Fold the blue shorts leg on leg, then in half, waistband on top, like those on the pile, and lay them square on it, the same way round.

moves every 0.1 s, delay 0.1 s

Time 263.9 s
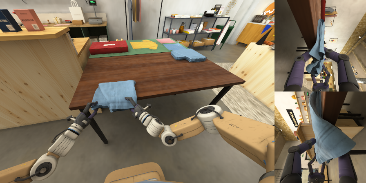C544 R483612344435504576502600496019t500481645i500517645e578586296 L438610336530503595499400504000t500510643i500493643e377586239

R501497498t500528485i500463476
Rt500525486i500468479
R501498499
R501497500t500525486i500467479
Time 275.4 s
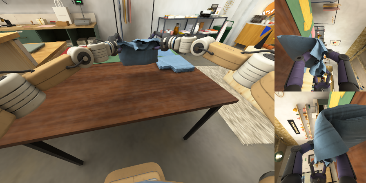C544 R520543410432512572503599486003t500488643i500508642e594537307 L476543399526512596497401513000t500510643i500493643e421542288

B540439500
B540439499
B539440499
B537442500
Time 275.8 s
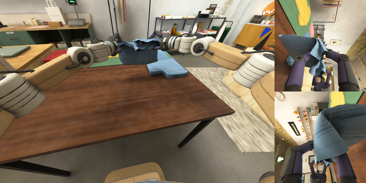C544 R520543410432512572503599486003t500488643i500508642e594537307 L476543399526512596497401513000t500510643i500493643e421542288

B537443500
B536444500
B534448499
B533450499
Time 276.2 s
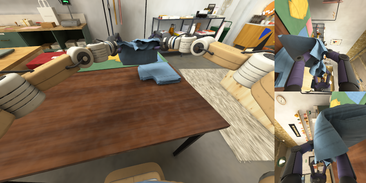C545 R520543410432512572503599486003t500488643i500508642e593537307 L476543399526512596497401513000t500510643i500493643e420542287

B531453500
B527457500
B525461500
B523464500
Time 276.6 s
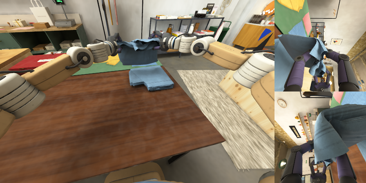C545 R520543409432512572503599486003t500488643i500508642e593537307 L476543399526512596498401514000t500510643i500493643e420542287

B520470500
B517475500
B514479500
B510483500
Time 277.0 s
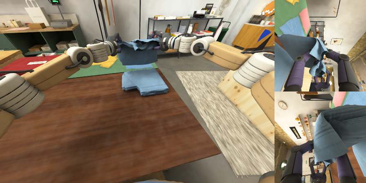C545 R520543409432512572503599486003t500488643i500508642e593537307 L475543399526512596497401513000t500510643i500493643e420542287

B507489500
B504494500
hold
hold
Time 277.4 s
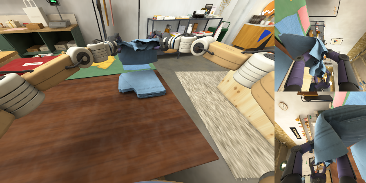C545 R520543409432512572503599486003t500488643i500508642e593537307 L476543399526512596497401513000t500510643i500493643e420542287

hold
hold
hold
hold
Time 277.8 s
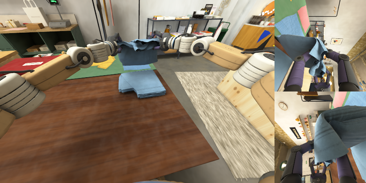C544 R520543410432512572503599486003t500488643i500508642e594537307 L476543399526512596497401513000t500510643i500493643e421542288

hold
hold
hold
hold
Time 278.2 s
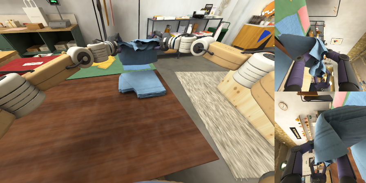C544 R520543410432512572503599486003t500488643i500508642e594537307 L476543399526512596497401513000t500510643i500493643e421542287

hold
hold
hold
hold
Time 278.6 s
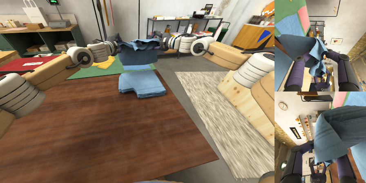C544 R520543410432512572503599486003t500488643i500508642e594537307 L476543399526512596497401513000t500510643i500493643e421542287

hold
R498501499 L498501499
R496503500 L496503501
R495505501 L495505501
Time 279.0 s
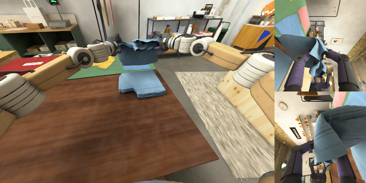C544 R520544410432512572503599486003t500488643i500508642e593538307 L475544400526512596497401513000t500510643i500493643e421542288

R495505501 L495505501
R495505501 L495506501
R495505501 L495506501
R496507501 L495507500
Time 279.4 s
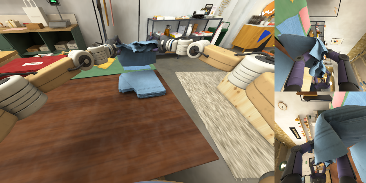C544 R518547411432512572503599486003t500488643i500508642e591539308 L474547401526512596498401513000t500510643i500493643e421544287

R496508500 L496507500
R497508499 L496508500
R498507499 L497509499
R498508499 L498509498
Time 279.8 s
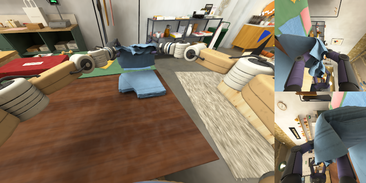C544 R517551412432512572503599486003t500488643i500508642e589541309 L472551402526512596497401513000t500510643i500493643e421546287

R499510498 L499510497
R500511497 L499511497
R500510497 L499511497
R499510497 L499510496
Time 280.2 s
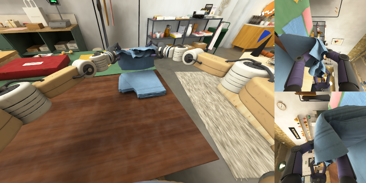C544 R517556412432512572503599487003t500488643i500508642e588544309 L472557402526512596497401513000t500510643i500493643e421549287

R499508496 L499508495
R500505493499500500500 L499506493499500499500
R501503490498500500500 L500504490498500499500
R502502487497500499500 L501502487497500499500
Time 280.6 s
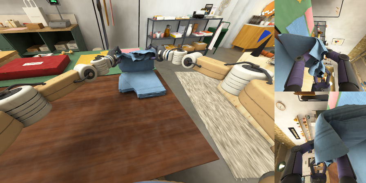C545 R517560411432513572503599485003t500488643i500508642e589547309 L473561400526513596497401514000t500510643i500493643e420551287

R503502485497500499500 L502501485496500499500
R502501485497500499500 L502502486496500499500
R501502486496500499500 L501503487496500499500
R501502488497500499500 L500503488497500500500
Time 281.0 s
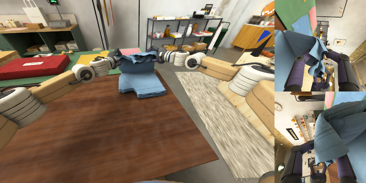C544 R518562406432517571504598480003t500488643i500508642e595546307 L474562395526518595495402520000t500510643i500493643e416552286

R501503489497499499500 L500503488497500500500
R502503489497499499500 L501503489497500499500
R501503489497500499500 L501503490497500499500
R501503490497500499500 L500503490497500499500
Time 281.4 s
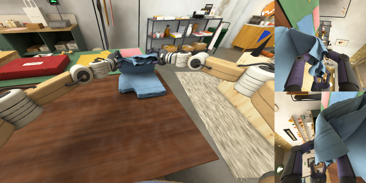C544 R519565401432521570505597476003t500488643i500508642e599546305 L474565391526522594495403524000t500510643i500493643e413553285

R501503491498500499500 L501502491498500499500
R501503492498500499500 L501503491498500500500
R501503492498500499500 L500503492498500500500
R500502492498500500500 L500503493498500499500
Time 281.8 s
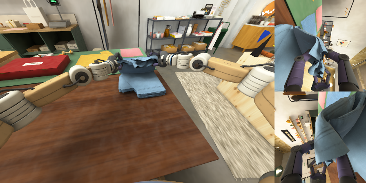C544 R519567398433525570506596472003t500488643i500508642e601546304 L475567388526525593494404528000t500510643i500493643e412554285

R500502493498500500500 L500503493498500499500
hold
hold
R499498498
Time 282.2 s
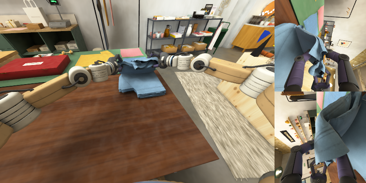C544 R520568397433526569506595470003t500488643i500508642e602546303 L475568386526527593493405530000t500510643i500493643e411555284

hold
L499498498
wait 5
R500500496499499499500 L500500496499501500500
R501502494498499499500 L500502493498501500500
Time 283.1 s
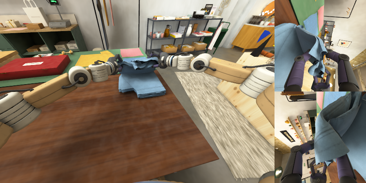C544 R519568396432526569507595470003t500488643i500508642e602546303 L475568386526527593493405530000t500510643i500493643e411555284

R501503492498500499500 L500504491497500500500
R501503491498500500500 L501504491497500499500
R501504491497500500500 L501505491498500499500
R501505491497500499500 L501505491498500499500
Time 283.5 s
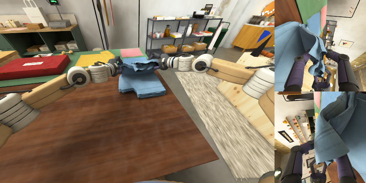C544 R520571393432529568507594467003t500488643i500508643e604546302 L476571383527531591493406534000t500510643i500493643e410556284

R501506490498500499500 L501506490497500500500i500535476
R501506490498500499500 L500507490497500500500
R501506489497500499500 L501507489497500499500
R501507489497500499500 L500507490497500499500t500475485
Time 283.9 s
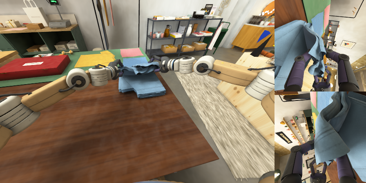C544 R521574390433533567508593463003t500488643i500508643e606546301 L477574379527534590492408537000t500510643i500494643e409557283

R501508489497500499500 L501508490497500499500i500535475
R502508490497500499500 L501508490497500499500
R501508490497500499500 L501508489497500499500
R501508490497500500500 L501508490498500500500
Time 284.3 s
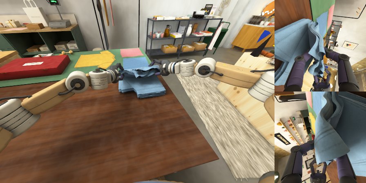C544 R522579386433537565509591459003t500488643i500508643e608547300 L477578375528538588491409542000t500510643i500494643e408560282

R501509490497499500500 L501509490497500500500
R501509491498499499500 L501509490497500499500
R501508492498500499500 L500509491498500499500
R500508492498500499500 L500509492498500499500
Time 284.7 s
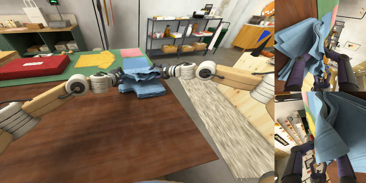C544 R522583382433539563510589455003t500488643i500508643e609548299 L478583371528541587490411545000t500510643i500493643e408562282

R500507492498500499500 L500508493498500499500
R501507493498500500500 L500507494498500500500
R501507494498500500500 L500507494498500500500
R500506495 L501507494
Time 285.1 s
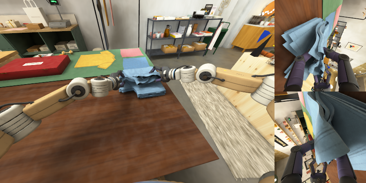C544 R523587380433542562510587452003t500488643i500508643e610549298 L478587369528544586490413548000t500510643i500493643e407564281

R500506495499500499500 L500506494499500500500
R500505495499500499500 L499504495499500500500
L499502497
R500499498
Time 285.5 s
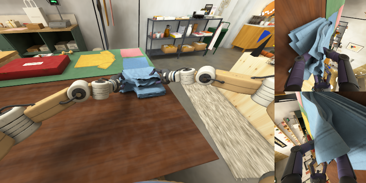C544 R523591378434543561511587451003t500488643i500508643e611550297 L479590367528545585490413549000t500510643i500493643e407566280

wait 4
R499498499
R499498500 L499498500
hold
hold
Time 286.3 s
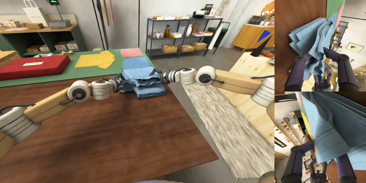C544 R523591378434543561511587451003t500488643i500508643e611550298 L479591368528545585490413549000t500510643i500493643e407566280

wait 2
R499498498 L499498497
R499499496 L499499496500500499500
R499499495 L499499496
R499499495500500501500 L499499495
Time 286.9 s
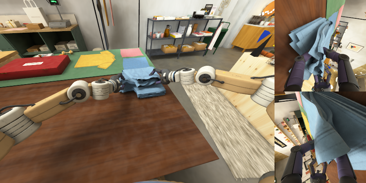C544 R523591378434543561511587451003t500488643i500508643e611550297 L479591367528545585489414549000t500510643i500493643e407566280

R499498494 L499499495
R499499494 L499499494
R499499495 L500499494
R499499495 L499499495
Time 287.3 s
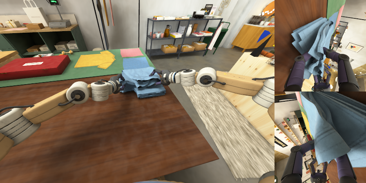C544 R523591376434542561510587451003t500488643i500508643e612551297 L478591366528545585489414549000t500510643i500493643e406566279

hold
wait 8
L499498498t500476486i500534476
L499497498t500477487i500533478
L499497498t500482492i500525486
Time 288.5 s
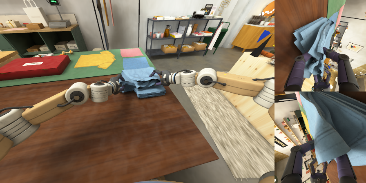C544 R523591375434543561510587451003t500488643i500508643e612551296 L478591365528545585489414549000t500510643i500493643e405567279

L499497498t500497499i500505498
L500496498t500506502i500491502
Lt500510502i500486503
L499497499t500512502i500484503
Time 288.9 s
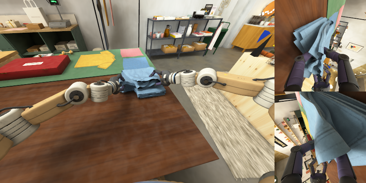C544 R523591375434543561510587451003t500488643i500508643e612551296 L478590365528545585489414549003t500512644i500492644e405567279

L499497499t500508501
L499497499t500505500
L499497498t500505500i500495500
L499497498
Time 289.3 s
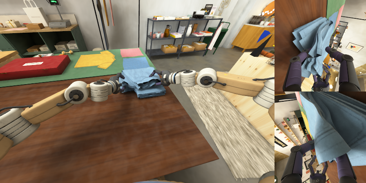C544 R523591375434543561510587451003t500488643i500508643e612551296 L478590365528545585489414549030t500523646i500477647e406566279

L499497498t500505500i500495499
L500496499t500504500i500496500
L500496498t500504500i500496500
L500497494
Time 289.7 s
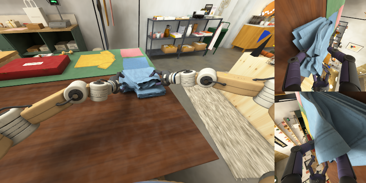C544 R523591375434543561510587451003t500488643i500508643e612551296 L479589364528545585489414549041t500529646i500472646e406566279

L500498489t500502500i500498500
L500499485
L499499483t500502500i500498500
L499498481i500498500
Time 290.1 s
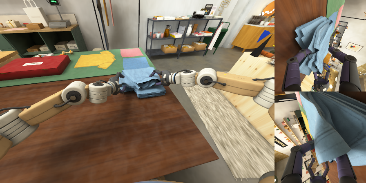C544 R523591375433543561510587451003t500488643i500508643e612551296 L479589361528545585489414549046t500532646i500469647e404567279

L499498480t500503500i500497500
L498497479499500499500
L497496478498501499500t500503500i500497500
L496494477498502499500
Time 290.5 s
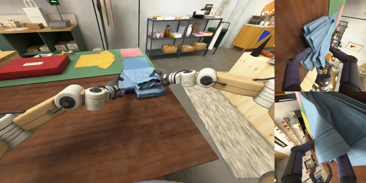C544 R523591375433543561510587451003t500488643i500508643e612551296 L478588352529545585489414550051t500534646i500467647e402569277

L495493477498501499500t500503500i500497500
L494491479498501499500t500502500
L493490482498501499500t500502500i500497500
L493489483498501499500e500489505
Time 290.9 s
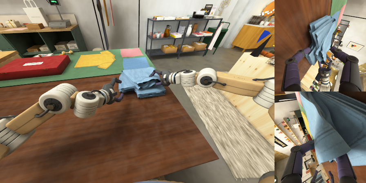C544 R523591375433543561510587451003t500488643i500508643e612551296 L476586343531546583488415552057t500537646i500464647e401571275

Re498496502 L493487484498501499500t500502500i500497500e497479508
L493486487498501500500i500498500e494472509
L492487489498500500500t500502500i500498500e492470507
L493488490498500500500e493474505
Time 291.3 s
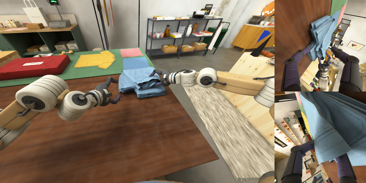C544 R523591375433543561510587451003t500488643i500508643e612550297 L474581337533548581488417554061t500539646i500461647e399564278

L495489492498501500500e494480502
L497493495
L498496497
hold
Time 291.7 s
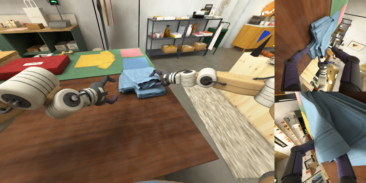C544 R523591375434543561510587451003t500488643i500508643e612550297 L471578334534549580488418556063t500540646i500460647e397556279

hold
R500497498
Rt500524487i500468479
R500496498t500520490i500473484
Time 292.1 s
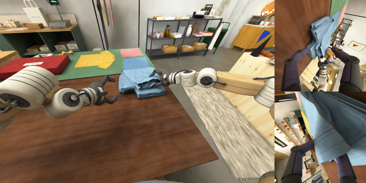C544 R523591375434543561510587451003t500488643i500508643e612550297 L471578334534550580488418556063t500540646i500460647e397555279

Rt500518491i500475486
R499496499t500513495i500482492
Rt500501500i500499500
R499496498t500492502i500511503
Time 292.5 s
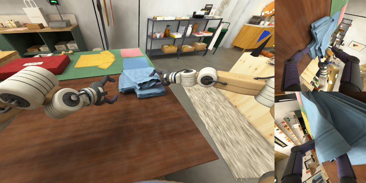C544 R523590375434543561510587451004t500488644i500509644e612550297 L471578334534550580488418556063t500540646i500460647e397555279

Rt500490502i500513503
R500497498t500487501i500516502
R500497499t500493500i500512501
R499496499t500495500i500512500
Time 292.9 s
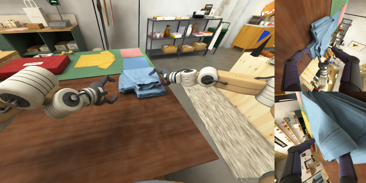C544 R523590375434543561510587451032t500476646i500524647e613549296 L471578334534550580488418556063t500540646i500460647e397555279

R499496498t500495500i500511499
Ri500509499
R500497498t500494500i500509499
Ri500505500
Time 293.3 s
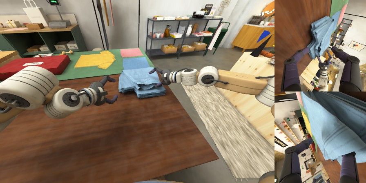C544 R523589375434543561510587451050t500470646i500536646e613549296 L471578334534550580488418556063t500540646i500460647e397555279

R499497498
R500497494i500499500
R502497490i500497500
R503498487i500496500
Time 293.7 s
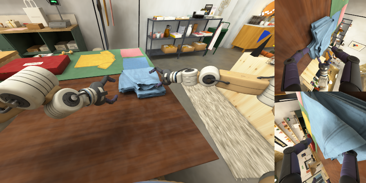C544 R523588373434543561510587451057t500467646i500540646e613549296 L471578334534550580488418556063t500540646i500460647e397555279

R503498485i500495500
R503498483i500495500
R504498482i500495500
R504498481i500497500
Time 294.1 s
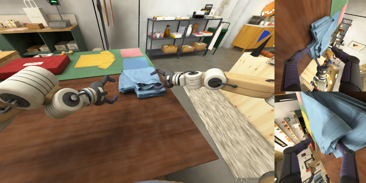C544 R525588367434543562510587451052t500467646i500535646e617549293 L471577334534550580488418556063t500540646i500460647e397555279

R505498480
R505498479
R505498478
R506498477
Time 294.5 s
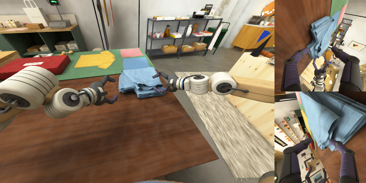C544 R527588359434543562510587451050t500467646i500533646e622548288 L471578334534550580488418556063t500540646i500460647e397555279

R507497478t500499500i500501500
R508496478499500500500
R508495479t500497500i500502500
R510493480498499500500t500498500
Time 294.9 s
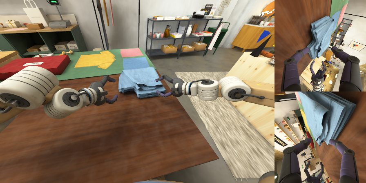C544 R531587349434543561510586450051t500466646i500534646e627548282 L471577334534550580488418556063t500540646i500460647e397555279

R511491481497498500500t500497500i500503500
R511490484497498500500
R511489487t500497500i500503500
R510488490498499500500
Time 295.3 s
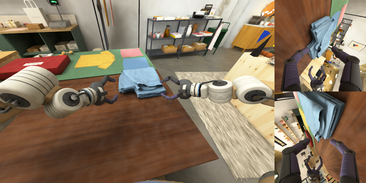C544 R535584342433545559511584448057t500463646i500536646e631545275 L471577334534550580488418556063t500540646i500460647e397555279

R510487491497499500500t500498500i500503500
R509487492
R508487494498499500500t500498500i500502500
R507487496
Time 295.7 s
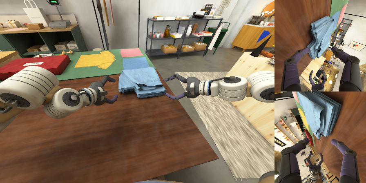C544 R540579339432547556511583445062t500461646i500539646e634542269 L471578334534550580488418556063t500540646i500460647e397555279

R506489497498499500500
R502493497
hold
hold
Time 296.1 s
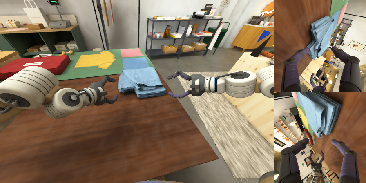C544 R542576338431548555512582443063t500460646i500539646e635541267 L471578334534550580488418556063t500540646i500460647e397555279

hold
R496498505498502498500
R492498510496503497500
R489498513495504497500
R488499515494506496500
